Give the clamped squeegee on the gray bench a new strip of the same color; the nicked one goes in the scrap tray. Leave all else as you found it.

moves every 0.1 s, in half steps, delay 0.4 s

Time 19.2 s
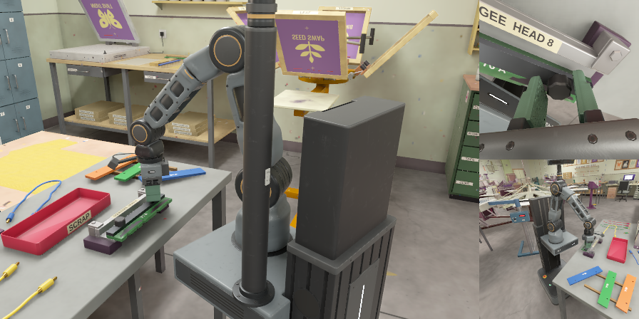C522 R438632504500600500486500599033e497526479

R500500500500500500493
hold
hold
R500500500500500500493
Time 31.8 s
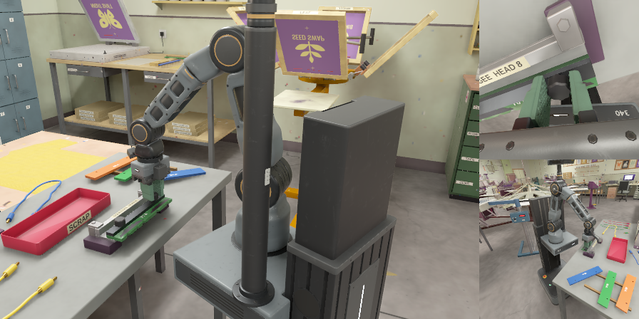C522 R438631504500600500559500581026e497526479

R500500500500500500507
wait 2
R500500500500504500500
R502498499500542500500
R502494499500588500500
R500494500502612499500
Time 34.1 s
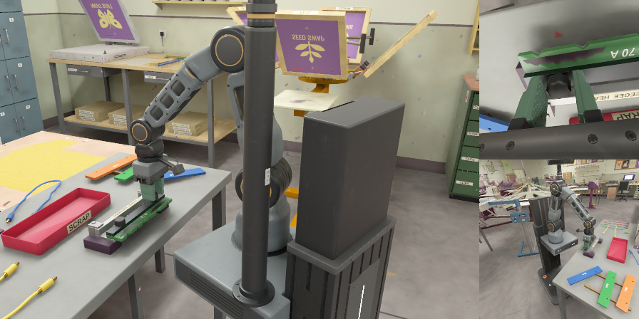C522 R439631504500600500452500412033e498526478

R500500500503618500500
R500500500503618500500
R500500500500620500500
R500502500500620500500
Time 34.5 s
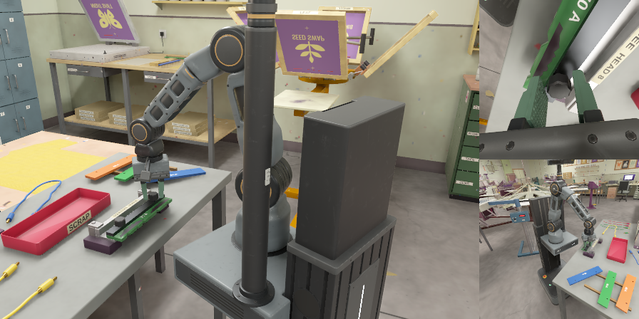C522 R438631504500600500401500483033e498526479

R500502500501618502500
R500500500501618502500
R501498502500616500500
R500500500500580500500
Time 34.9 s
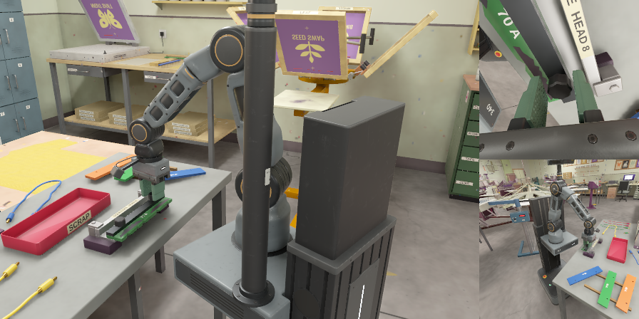C522 R438631504500600500425500566033e498526479

hold
R500500500500506500500
hold
R500500500500500500493
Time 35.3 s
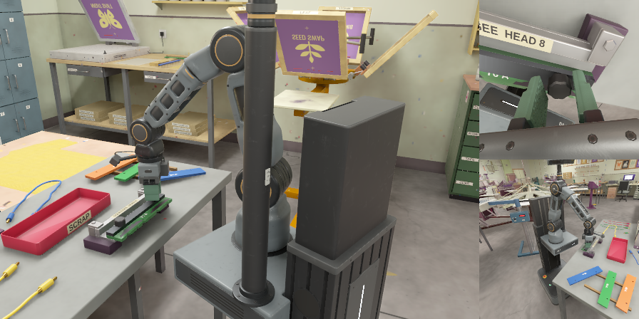C522 R439631504500600500503500600033e498526479

hold
hold
hold
R500500500500500500493
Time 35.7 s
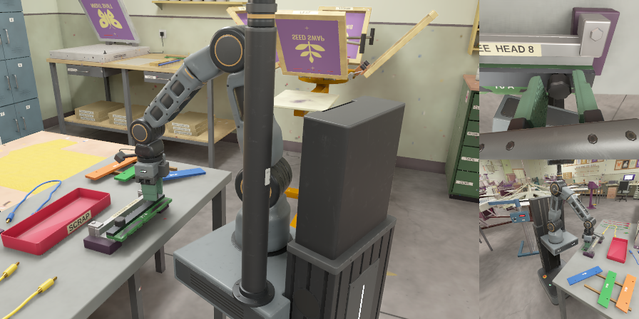C522 R438631504500600500518500598033e497526479

hold
R500500500500496500493
R500500500500460500504
R500500500500412500500
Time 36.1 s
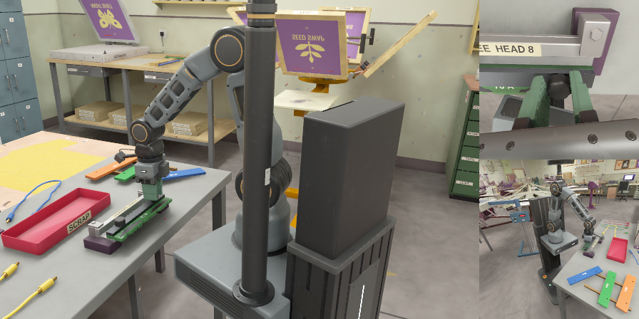C522 R438631504500600500518500598027e497526479

R500498500500386500500
R500498500499382498500
R500498500499382498500
R500498500499382498500
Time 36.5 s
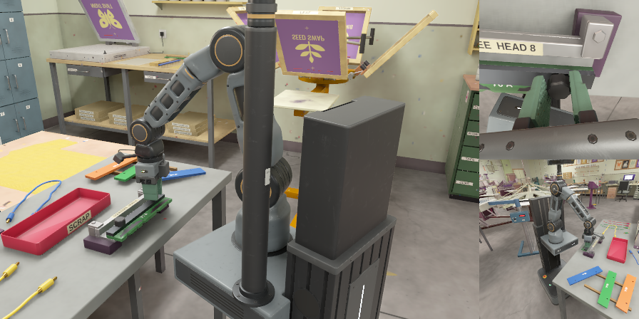C522 R438631504500600500506500600026e497526479

R500498500499382498500
R500498500499380498500
R500498500499380498500
R500498500499382498500
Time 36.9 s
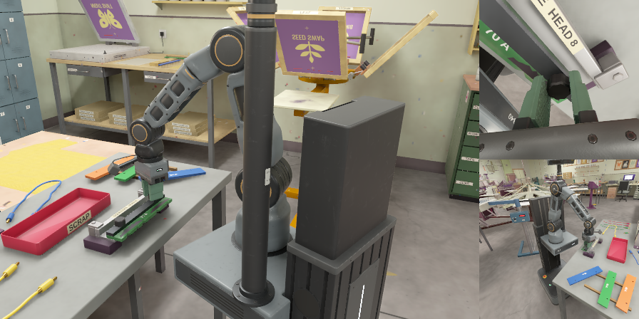C522 R438631504500600500427500569026e498526479

R500496500499382498500
R500496500499382498500
R500496500499380498500
R500496500499380498500
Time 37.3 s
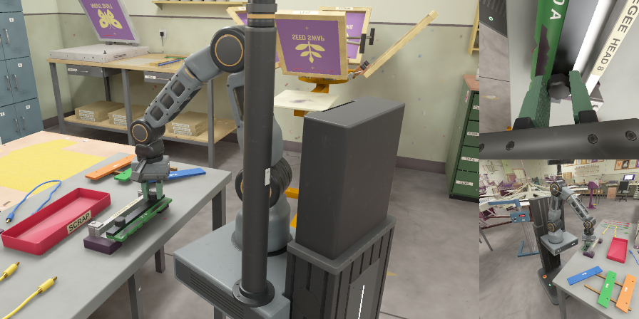C522 R438631504499600500401499486026e498526478

R500496500500380500500
R500496500500380500500
R500496500500380500500
R500500500500380500500
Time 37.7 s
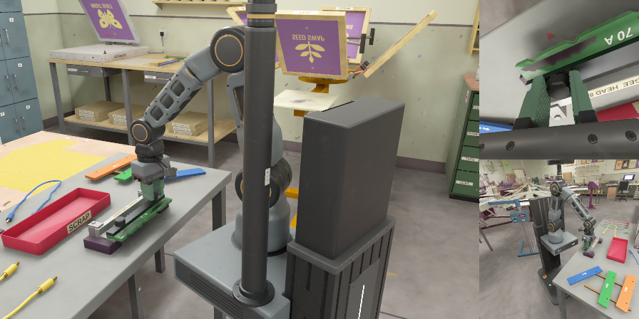C522 R438631504500600500448500414026e498526479

R500500500500382500500
R500500500499380498500
R500500500499380498500
R500500500500380500500
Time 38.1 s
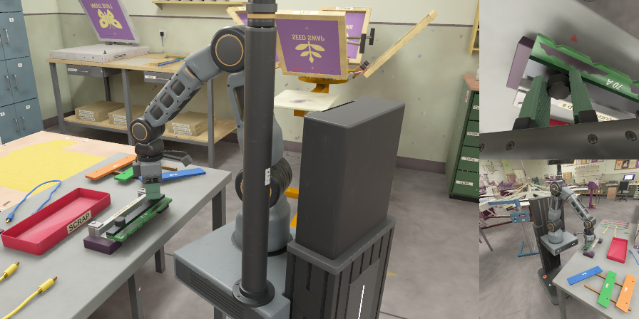C522 R438630504500600500535500406026e498526478

R500498500500382500500
R501498502500380500500
R501498502500382500500
R500500500498386501500
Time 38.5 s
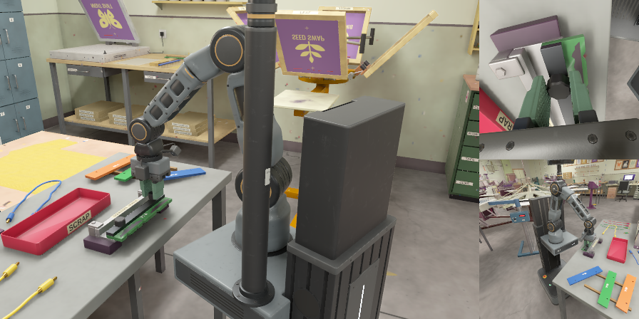C522 R438630504500600500595500470026e498526479

R500500500499420498500
R500500500500468500500
R500500500500494500500
hold
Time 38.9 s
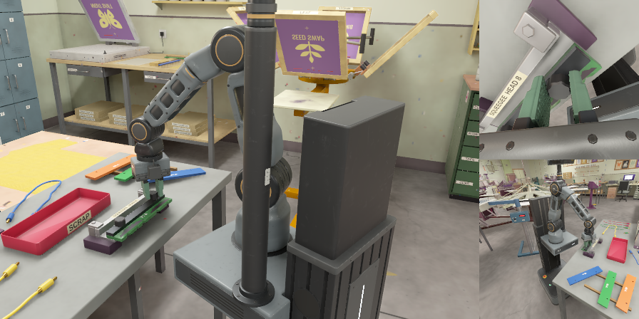C522 R438630504500600501584500555026e498526478

R500498500
R501488502500510500500
R502474503500522500500
R506468518500548500500
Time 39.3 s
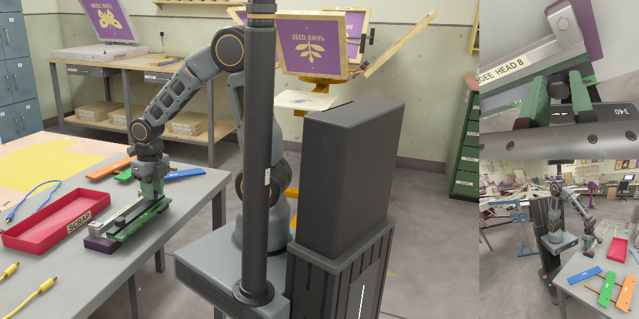C522 R438630504500600500559500581026e498526478

R513468533500576500500
R519478546500592500500
R521488552500596500500
R520496555502596499500
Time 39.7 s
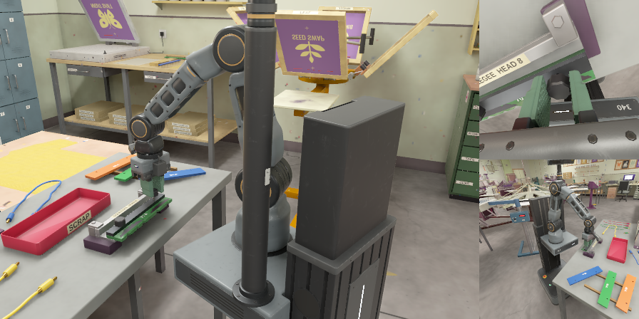C522 R439627504500600500565500576026e500525478

R523500555502596499500
R522506554502596499500
R522514551502594499500
R517528545503594500500
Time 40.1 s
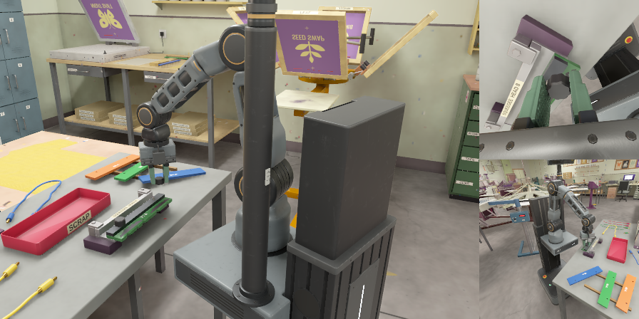C522 R442622514500600499598500522026e503525478

R513540536503596500500
R509550521500596500500
R505556509500596500500
R501556502502592499500
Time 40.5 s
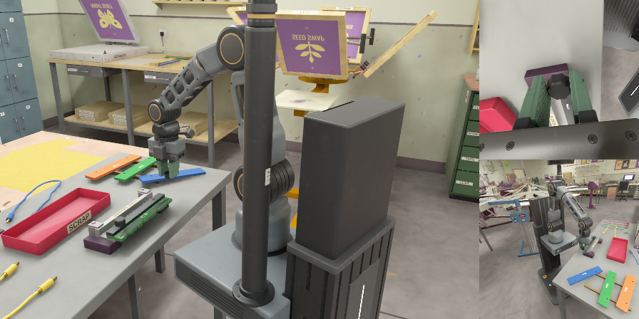C522 R447624525500600500588499452026e501526482

R500554500502588499500
R500542500501560502500
R500528500501528502500
R500514500
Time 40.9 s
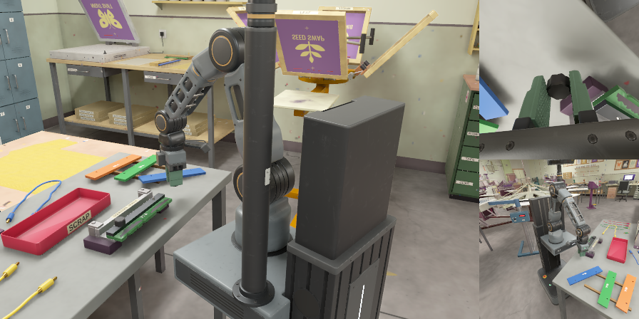C522 R449634531500600500534500406026e496528488

hold
hold
hold
R500500500500500500516
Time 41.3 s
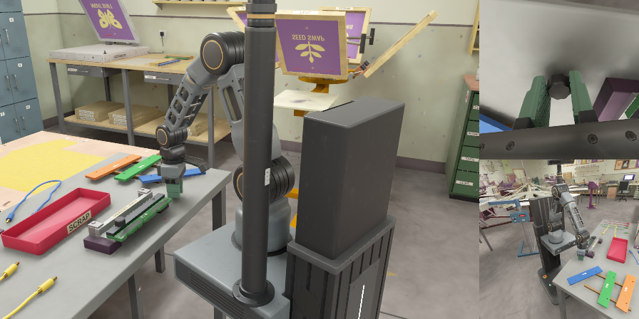C522 R449644531500600501489501401026e491530493

hold
hold
hold
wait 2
R500492500
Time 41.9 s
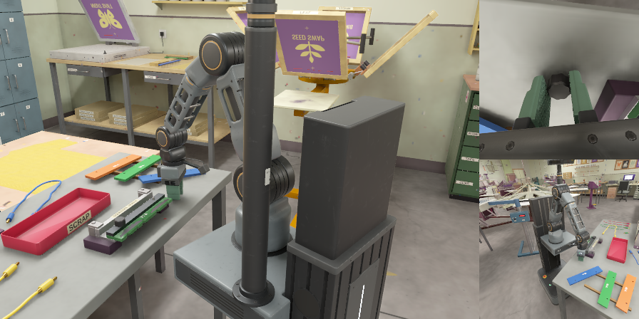C522 R449644531500600501489501401026e491531493

R500478500
R500456500500512500500
R500432500500542500500
R497416492500572500500
